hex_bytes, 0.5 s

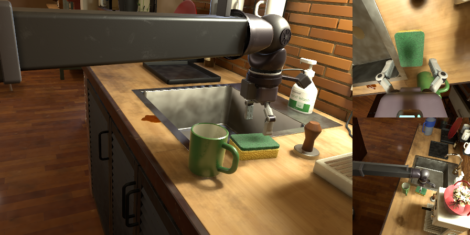R 196 252 575, 6 100 2, 25 0 -97, 70. Camera 318, 3 39 92, 100 -8 0

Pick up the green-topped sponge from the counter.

80D7F8807800800800009
